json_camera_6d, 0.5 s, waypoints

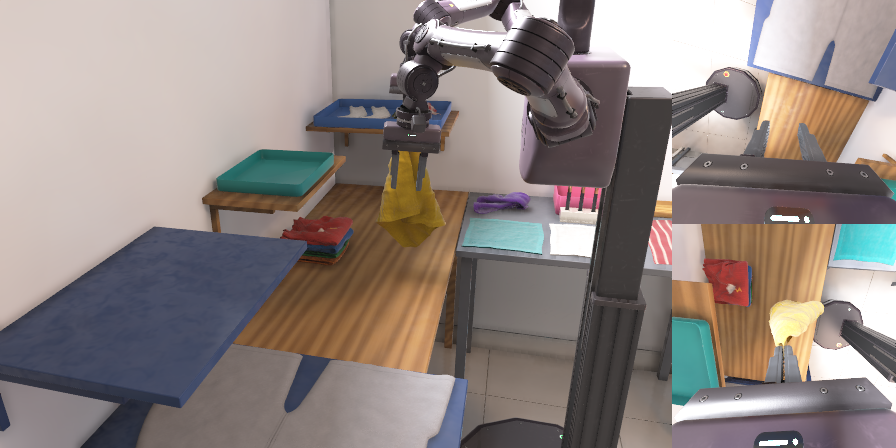R 197 -291 1596, -7 91 40, 99 11 -8, 2. L 145 -84 1175, -5 92 40, -99 -9 8, 40. Base. Camera 1624, -3 -92 -39
{"right": {"position": [0.197, -0.291, 1.596], "rotation": [0.117, -0.392, 0.913, 0.991, 0.108, -0.080], "gripper": 0.002}, "left": {"position": [0.145, -0.084, 1.175], "rotation": [-0.112, 0.392, -0.913, -0.993, -0.090, 0.083], "gripper": 0.040}, "base": [0.000, 0.000, 0.000]}

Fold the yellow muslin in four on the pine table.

{"right": {"position": [0.197, -0.291, 1.596], "rotation": [0.117, -0.392, 0.913, 0.991, 0.109, -0.080], "gripper": 0.000}, "left": {"position": [0.145, -0.084, 1.175], "rotation": [-0.112, 0.392, -0.913, -0.992, -0.091, 0.082], "gripper": 0.040}, "base": [0.000, 0.000, 0.000]}
